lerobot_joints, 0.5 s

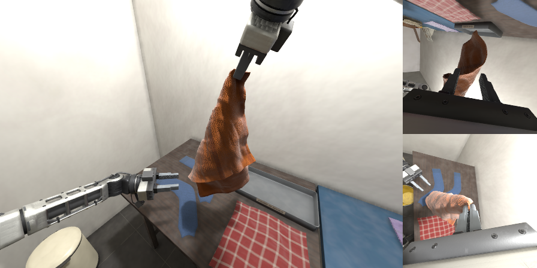R joints 118 17 -70 87 -97 92 -11, 487 4 1365, 62 25 -74, 78 -21 58, 3. L joints 25 60 -48 90 -19 46 72, 465 192 987, 37 -93 -9, 93 37 0, 44. Torso joints 483. Base. Head 12 28. Camera 129 19 1385, 86 18 -47, 21 -98 0
{"right_j1.pos": 118.1, "right_j2.pos": 17.5, "right_j3.pos": -70.0, "right_j4.pos": 86.6, "right_j5.pos": -96.7, "right_j6.pos": 92.3, "right_j7.pos": -10.8, "right_grip.pos": 2, "left_j1.pos": 25.3, "left_j2.pos": 60.3, "left_j3.pos": -47.6, "left_j4.pos": 90.3, "left_j5.pos": -18.7, "left_j6.pos": 46.2, "left_j7.pos": 71.5, "left_grip.pos": 40, "t1.pos": 483.4, "forward.pos": 0.0, "left.pos": 0.0, "turn_left.pos": 0.0, "pan.pos": 12.1, "tilt.pos": 28.1}

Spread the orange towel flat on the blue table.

{"right_j1.pos": 118.1, "right_j2.pos": 17.5, "right_j3.pos": -69.9, "right_j4.pos": 86.6, "right_j5.pos": -96.7, "right_j6.pos": 92.3, "right_j7.pos": -10.9, "right_grip.pos": 0, "left_j1.pos": 25.3, "left_j2.pos": 60.4, "left_j3.pos": -47.6, "left_j4.pos": 90.3, "left_j5.pos": -18.7, "left_j6.pos": 46.2, "left_j7.pos": 71.5, "left_grip.pos": 40, "t1.pos": 483.4, "forward.pos": -0.3, "left.pos": 0.0, "turn_left.pos": 0.0, "pan.pos": 12.1, "tilt.pos": 28.1}
